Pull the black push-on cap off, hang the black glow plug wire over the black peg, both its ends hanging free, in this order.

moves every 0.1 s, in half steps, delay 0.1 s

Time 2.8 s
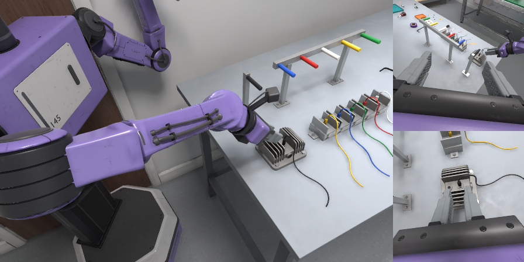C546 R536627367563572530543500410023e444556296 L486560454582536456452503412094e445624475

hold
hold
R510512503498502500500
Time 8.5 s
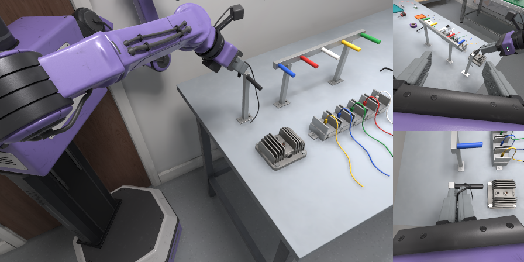C546 R518596401556574538557500418007e441540311 L486560454582536456452503413094e445624475

R497610488
R511606493
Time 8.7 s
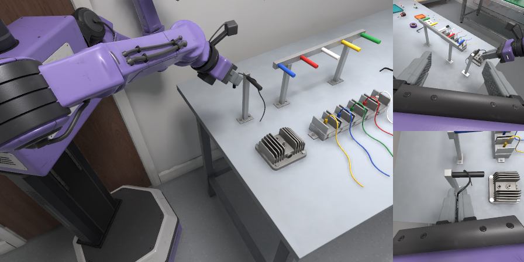C546 R514606399555574539557500418007e442542309 L486560454582536456452503413094e445624475

R517602496
R521596496
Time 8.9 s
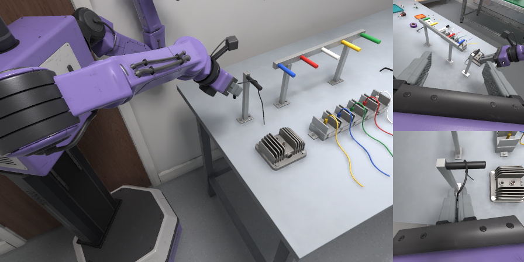C546 R515614398555574539557500418007e444545309 L486560454582536456452503413094e445624475

R520590498
R520578498
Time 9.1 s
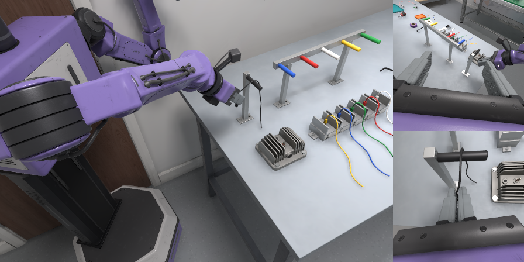C546 R516620398555574539557500418007e445549311 L486560454582536456452503413094e445624475

R516566500
R510542499
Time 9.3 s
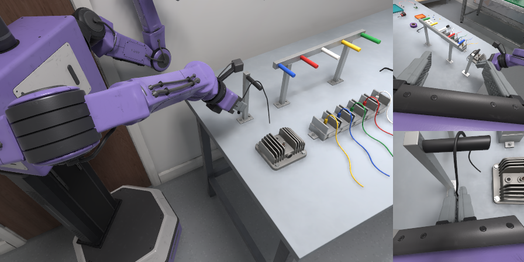C546 R518629398555574539557500418007e447554312 L486560454582536456452503413094e445624475

hold
R502508498
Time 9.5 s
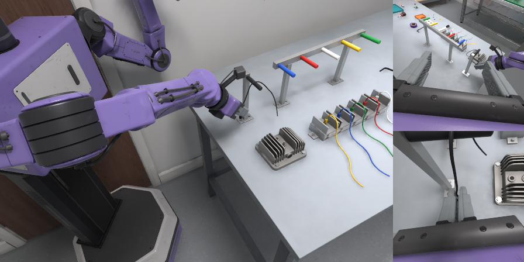C546 R519633398555574539557500418007e448556313 L486560454582536456452503413094e445624475

R500502500
hold
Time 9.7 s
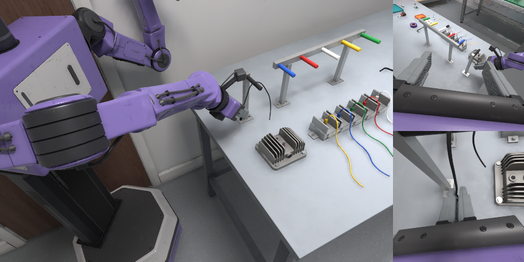C546 R520634398555574539557500418007e448557313 L486560454582536456452503413094e445624475

hold
R500500500500500500521
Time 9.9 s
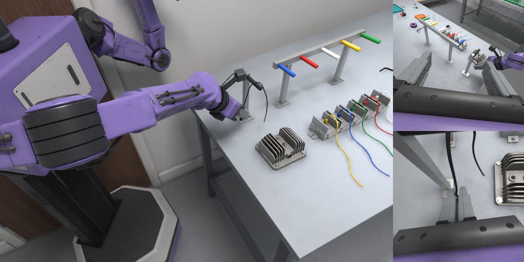C546 R520634398555574539557500418007e448557313 L486560454582536456452503413094e445624475

hold
hold
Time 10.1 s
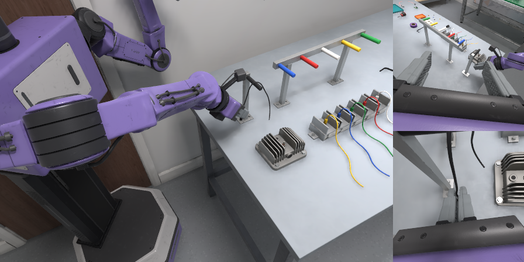C546 R520634398555574539557500418016e448557313 L486560454582536456452503413094e445624475

hold
R496498498
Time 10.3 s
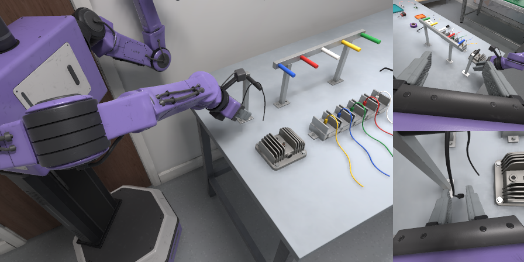C546 R520634398555574539557500418028e448557313 L486560454582536456452503413094e445624475

R483496488
R467488476500502500500e489468476
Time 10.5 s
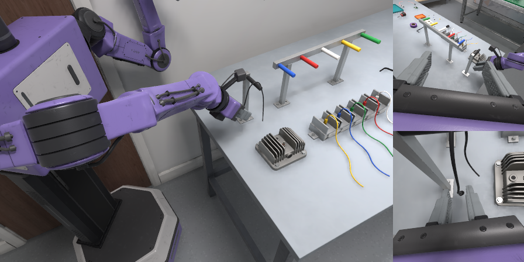C546 R520634398555574539557500418028e448557313 L486560454582536456452503413094e445624475

R448468464e479450459
R439446456
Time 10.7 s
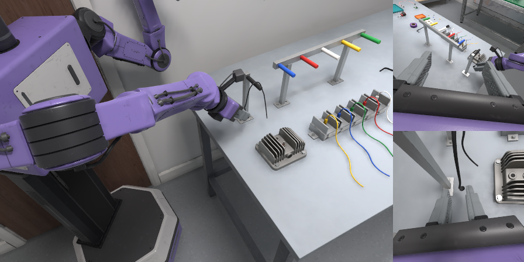C546 R518634397555574539557500418028e448556311 L486560454582536456452503413094e445624475

R439420458
R448404466
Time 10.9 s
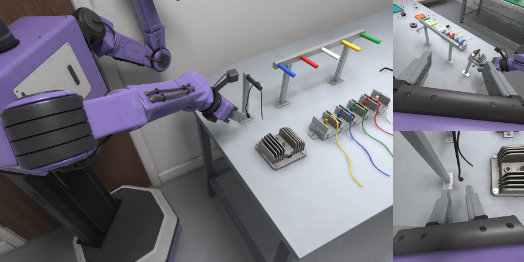C546 R515632394555574538557500418028e446551308 L486560454582536456452503413094e445624475

R459410473
R472428481
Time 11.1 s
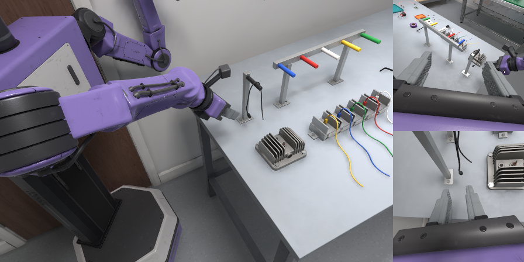C546 R510626391555574538557500418028e442546303 L486560454582536456452503413094e445624475

R483456490
hold
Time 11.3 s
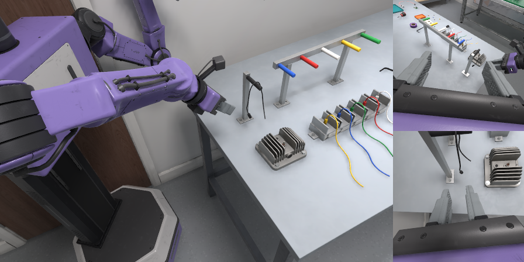C546 R507618389556574538557500418028e439542300 L486560454582536456452503413094e445624475

hold
R500498500498500500500
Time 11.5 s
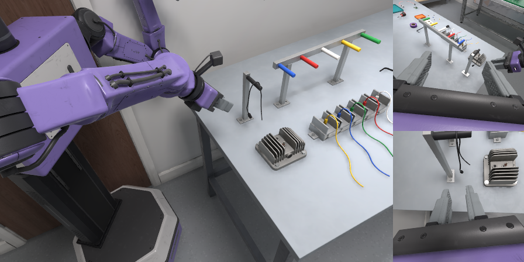C546 R505615388555574538557500418028e438540299 L486560454582536456452503413094e445624475

R500498500
hold
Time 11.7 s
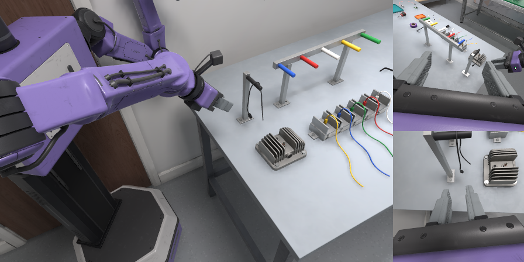C546 R505614388555574538557500418028e438540299 L486560454582536456452503413094e445624475

hold
hold
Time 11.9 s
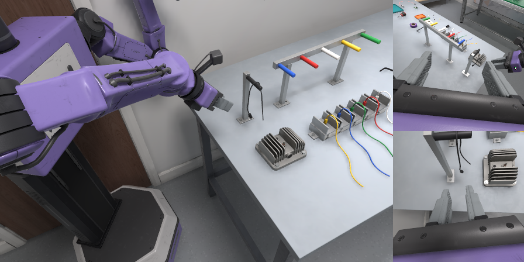C546 R505614388555574538557500418028e438540299 L486560454582536456452503413094e445624475

hold
hold
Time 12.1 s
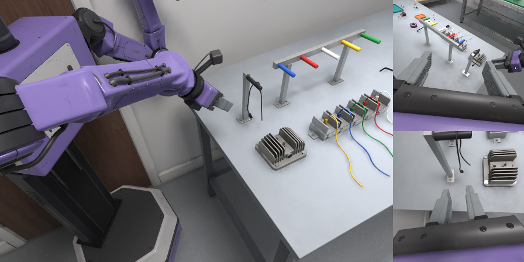C546 R505614388555574537557500418028e438540299 L486560454582536456452503413094e445624475

hold
hold
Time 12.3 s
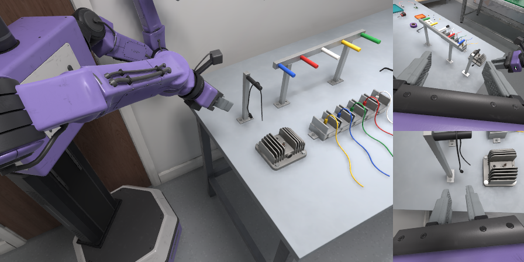C546 R505614388555574537557500418028e438540299 L486560454582536456452503413094e445624475

hold
hold
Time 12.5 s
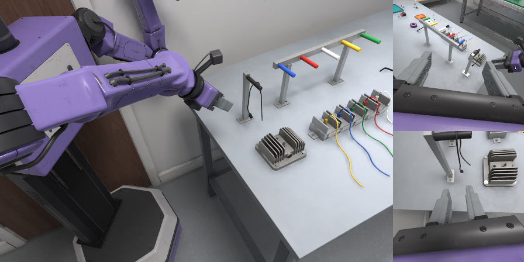C546 R505614388555574537557500418028e438540299 L486560454582536456452503413094e445624475

hold
hold
